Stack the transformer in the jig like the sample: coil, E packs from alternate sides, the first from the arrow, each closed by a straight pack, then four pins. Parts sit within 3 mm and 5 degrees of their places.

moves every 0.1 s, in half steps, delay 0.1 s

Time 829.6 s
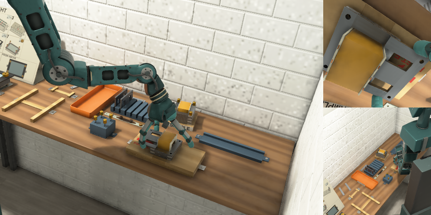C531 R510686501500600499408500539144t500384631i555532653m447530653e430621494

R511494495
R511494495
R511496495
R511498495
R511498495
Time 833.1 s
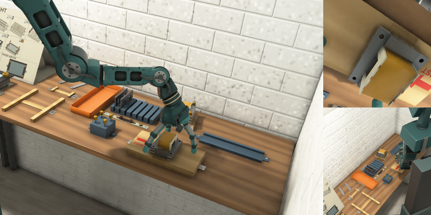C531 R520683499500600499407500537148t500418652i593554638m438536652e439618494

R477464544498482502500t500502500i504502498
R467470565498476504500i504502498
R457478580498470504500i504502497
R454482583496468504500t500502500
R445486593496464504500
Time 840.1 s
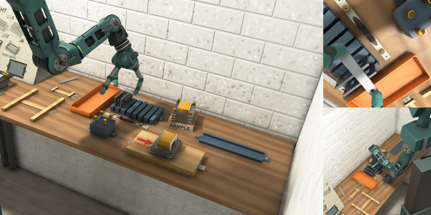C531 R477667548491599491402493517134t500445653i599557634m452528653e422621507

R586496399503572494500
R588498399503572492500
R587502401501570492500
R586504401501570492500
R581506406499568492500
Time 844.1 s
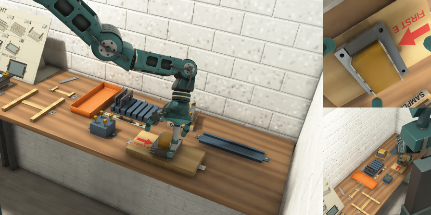C531 R517681498483598507490491599129t500429653i566538652m439535652e464601499

R492464515498492500500i495497500
R485460530496486498500
R477464544494482495500i498499501m503498501
R471470559492476495500t500504501i494496502m508495502
R466474571491470493500t500499500i498499500m502499500
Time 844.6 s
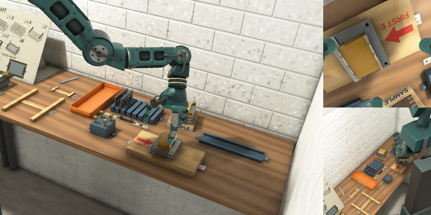C531 R513672507486599501476495597120t500431653i560535653m442533653e454608503

R460476584489464491500t500503500i494496500m504498500
R453478595489460489500t500499499i502501499m496503499
R448482607489456489500
R443488610489452487500t500498500
R443492612492452485500
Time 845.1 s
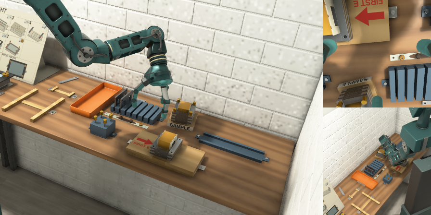C531 R501667532499599488442509581121t500431652i560534653m441534652e439614513

R443496612492452485500
R443504610494452483500
R444512606496454483500
R451520593498460486500
R461524578499466488500
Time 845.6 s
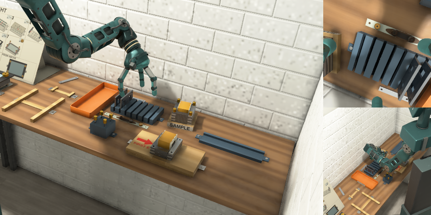C531 R486669561521597486416525548122t500430653i560535653m440534652e426615521

R474530551501476492500
R487532529502486496500
R495522511502494498500
hold
hold
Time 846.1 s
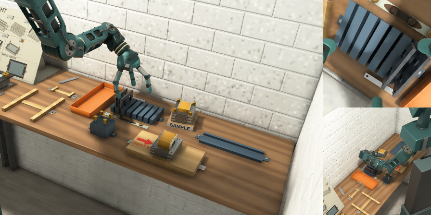C531 R483675567525596488413528540122t500431653i560535653m440534652e424615523

hold
R500520498
R500540498
R502550500
R502544500
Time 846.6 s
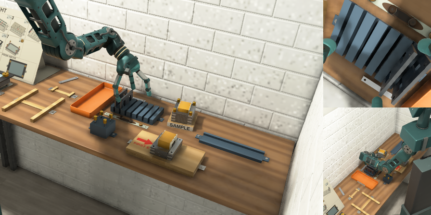C531 R484681567525596488413527540122t500431653i560535653m440534652e424615524

R500528500
hold
hold
hold
Ri490494501m510494501
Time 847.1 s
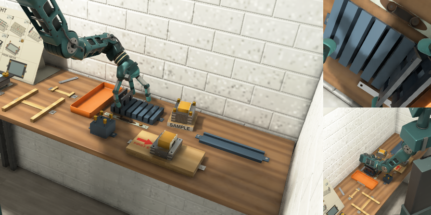C531 R483685567525596489413527540122t500431653i560535653m440534652e425614525

hold
Ri491495501m509495501
Ri491495500m511494500
Ri489494500m512493500
hold
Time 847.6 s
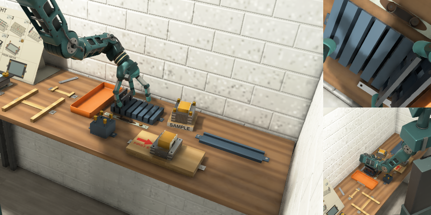C531 R483685567525596489413527540113t500430653i554531653m446531653e425614525

hold
hold
hold
R500480500
R502458498
R509446489
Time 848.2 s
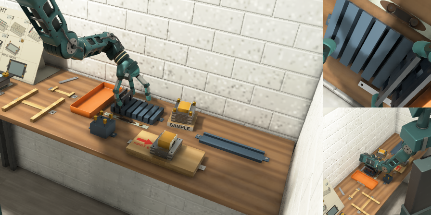C531 R484679567525596489413528540113t500430653i554531653m446531653e424615524

R519446470502500502500
R536452444503500506500
R553458421503500508500
R565464405503500508500
R570466397505500509500
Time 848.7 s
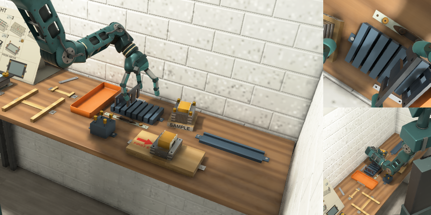C531 R496668549519598491411521541113t500430653i554531653m446531653e426619513

R570470395505500509500
R570474395503500508500
R570480395503500510500
R572482395505500511500
R572486397505500509500
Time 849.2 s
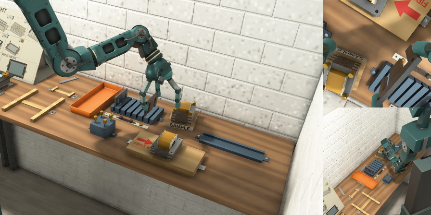C531 R512663524511599495410512541113t500430653i554531653m446531653e433619503

R567490401503500506500
R561494408503500506500
R556498416503500506500
R551506423503500506500
R546514431501500506500
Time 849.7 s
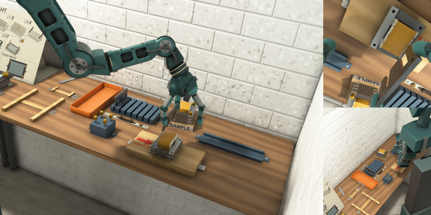C531 R528663501504600499409504541113t500430653i554531653m446531653e446614496

R539520442501500506500
R531528455
R517534472502500502500
R506534487
R500522496
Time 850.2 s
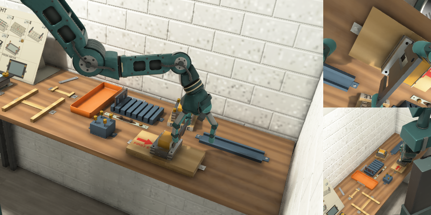C531 R535672490500600500409500541113t500430653i554531653m446531653e453610492

hold
hold
hold
R496508502
R494516503
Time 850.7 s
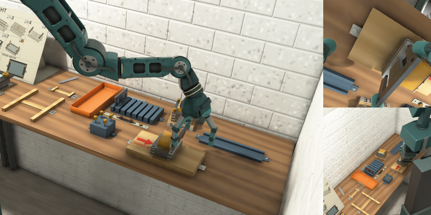C531 R535673490501600500409500541113t500430653i554531653m446531653e453611492

R500518500496500496500
R511512495493498489500
R519512490492498483500
R521518488490500481500
R519526490490502479500
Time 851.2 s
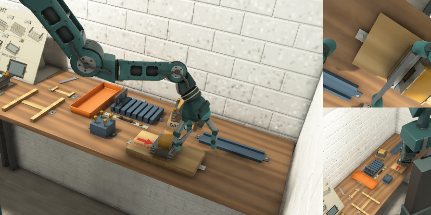C531 R538677488511599495409512541113t500430653i554531653m446531653e451612492

R517528494491500477500
R504526498492500481500
R496518504493500487500
R494508503
R498502502
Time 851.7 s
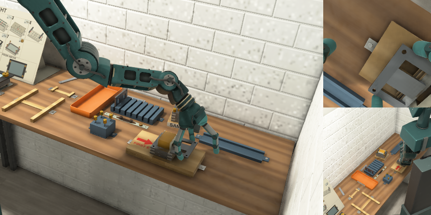C531 R540682488524596489412527540113t500430653i554531653m446531653e447614493

hold
hold
hold
R494500501
R490500503
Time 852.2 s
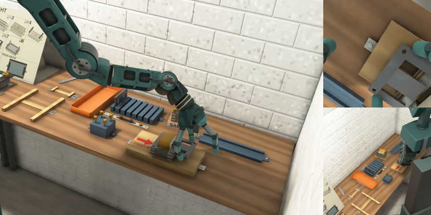C531 R539683488524596489412527540113t500430653i554531653m446531653e447614493

R487500505
R489498505
R489498505
R489496505
R489494505
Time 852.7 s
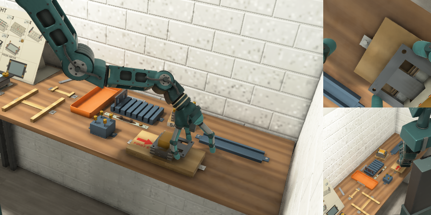C531 R537682489524596489412527540113t500430653i554531653m446531653e444616494

R489494505
R489498505
R487500505
R487500505
R489498505
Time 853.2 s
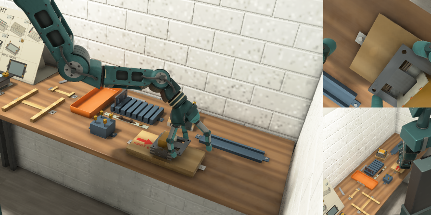C531 R534682491524596489412527540113t500430653i554531653m446531653e441617494

R489498505
R489500507
R489500507
R489498505
R489498505
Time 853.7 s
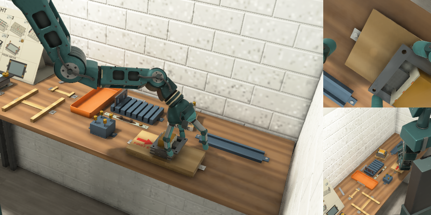C531 R531682492524596489412527540113t500430653i554531653m446531653e438618494

R489498505
R489500505
R487502505
R489502505
R491502505
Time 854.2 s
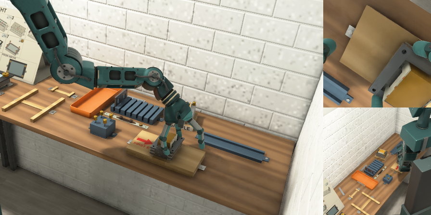C531 R529682493524596489412527540113t500430653i554531653m446531653e435619494

hold
hold
hold
Ri507504500m493504500
Ri509505499m491505499
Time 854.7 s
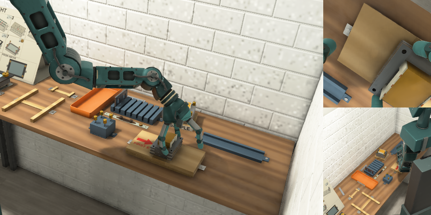C531 R528682493524596489412527540117t500430653i557533653m444532653e435619494

Ri510506498m489506498
R500500500500500498500i506503499m494504499
Ri501500500m499501500
Ri498499501m502499501
hold
Ri498499500
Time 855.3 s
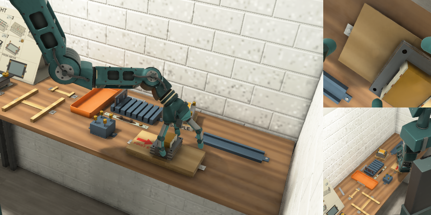C531 R528682493525596489412528540125t500430653i561535653m438536653e434620494

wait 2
R497480506500496502500
R494458513500494502500
R489452531500490502500
R481458546502486502500
R475468560502482502500
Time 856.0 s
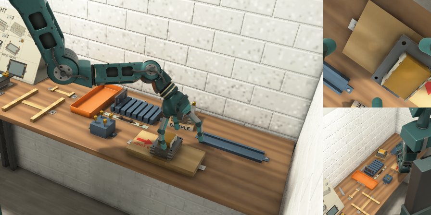C531 R526674499525596491409526533125t500430653i561535652m438536653e431621495

R473476565502478504500
R465482577502476504500
R458484588502472504500
R447488599501468506500
R440490608501464506500
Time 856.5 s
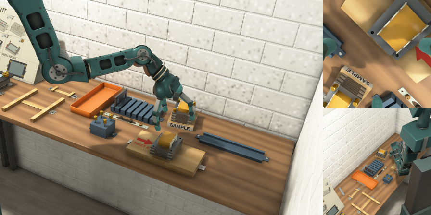C531 R517669518523597496404524514125t500430653i561535652m438536653e425622497

R431496611501462506500
R429500611501462508500
R426504608499464508500
R422506606499462506500
R418508602499462506500
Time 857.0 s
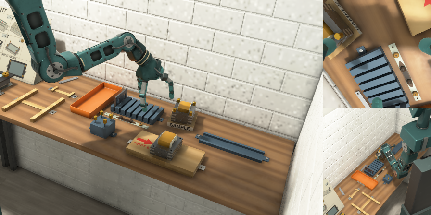C531 R498668547518598502403518482125t500430653i561535652m438536653e420623501

R416510599501462508500
R413510597499464508500
R411512593499464508500
R412514585499466506500
R415514579499466506500
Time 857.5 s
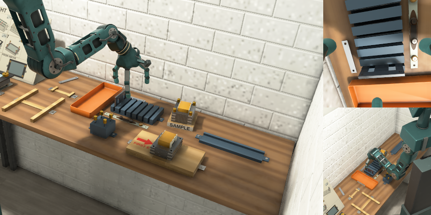C531 R473672574510599506416512448125t500430653i561535652m438536653e417622506

R415514573497468506500
R416516571497468506500
R412516569498468504500
R410516566498468504500
R411518560498468504500
